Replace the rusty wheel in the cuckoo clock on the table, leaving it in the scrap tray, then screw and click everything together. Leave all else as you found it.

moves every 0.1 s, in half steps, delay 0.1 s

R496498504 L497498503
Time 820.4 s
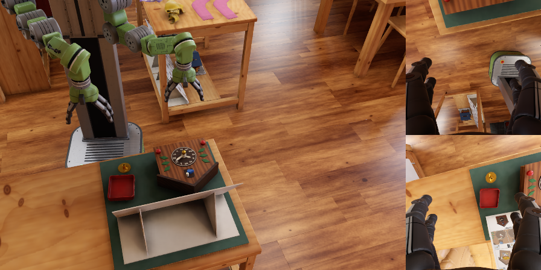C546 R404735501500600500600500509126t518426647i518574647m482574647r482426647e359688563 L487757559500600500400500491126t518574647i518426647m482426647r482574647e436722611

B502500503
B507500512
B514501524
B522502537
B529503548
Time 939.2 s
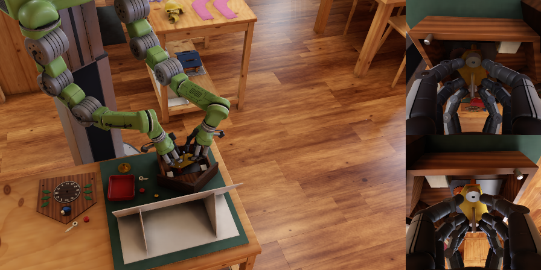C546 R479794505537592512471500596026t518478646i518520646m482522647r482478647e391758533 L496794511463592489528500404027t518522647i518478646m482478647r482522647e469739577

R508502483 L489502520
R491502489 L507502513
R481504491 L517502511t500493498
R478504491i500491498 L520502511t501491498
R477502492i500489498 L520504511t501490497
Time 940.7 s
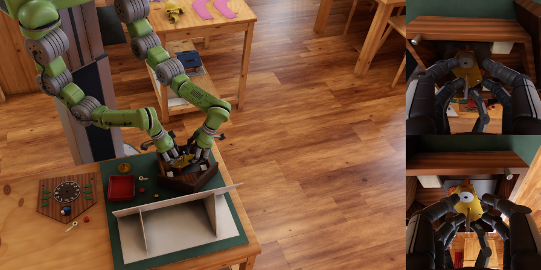C546 R479794508537592511471500596034t518472648i518521646m482522647r482478647e390759535 L496794507463592489528500404035t519522647i518471648m482478647r482522647e470737573

R494494480t500510498 L502494524i500512498
R492494482t500508498 L505492521i500511498
Rt500505499 Li500507498
Rt500499500 L499498504i500504498
Rt500497501
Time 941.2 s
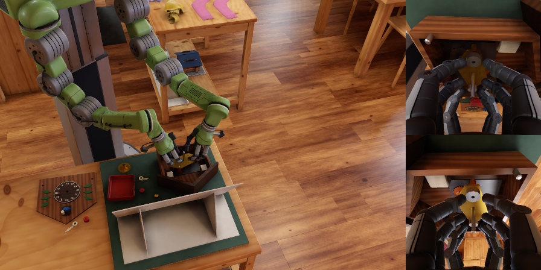C546 R479794505537592511471500596024t518482646i518522646m482522647r482478647e390759534 L497794510463592489528500404024t519522647i518482646m482478647r482522647e470738576

Rt500496501 L499498501i500501499
R499502501 L499490499i500499500
R499504501 L501482493i500498500
L505482477i500497501
L509490467i500496501
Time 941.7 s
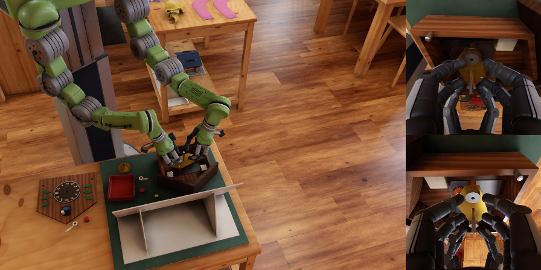C546 R479794505537592511471500596028t518478647i518522646m482522647r482478647e390759534 L498791508462592489528500404025t519522647i518481646m482478647r482522647e471736574

L506502473
L504514487
L501520499
R500498500 L503524506
R511500491 Li500501501
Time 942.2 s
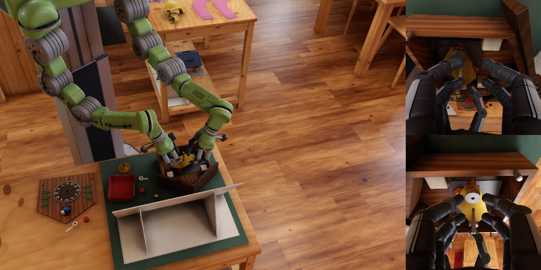C546 R478794505537592511471500596028t518478647i518522646m482522647r482478647e390759534 L499792504463592489528500404028t519522647i518478645m482478647r482522647e473734570

R522502480
R512502481 L504522504i500499503
R494500486 L504522504
R483500489i500493499 Li500500504
R478502491i500491499
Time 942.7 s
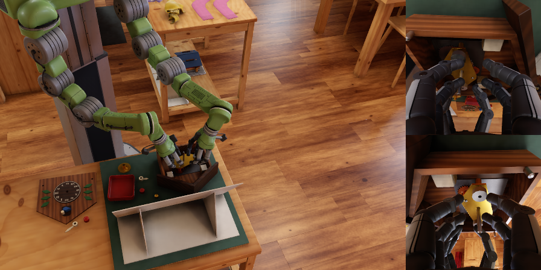C546 R479794502537592512471500596035t518478647i518529648m482522647r482478647e392758532 L499792504463592489529501404028t519522647i518478645m482478647r482522647e473733570

R480502492i500490498
R481502496i500489498
R485500519i500491498 Li500499504
R487500543i500498500
R500500538i500503501
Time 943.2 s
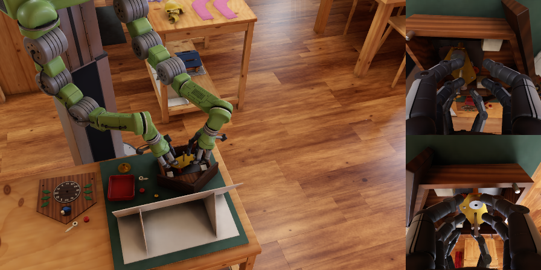C546 R474794504538592511471500596024t518478647i518518646m482522647r482478647e388759534 L499792504463592490529501404029t519522647i518477646m482478647r482522647e473733570

R513502521500500500500i500504501
R521502506
R526502508i500502500
R527502509t500503499
R526504508t500506499 Li500500502
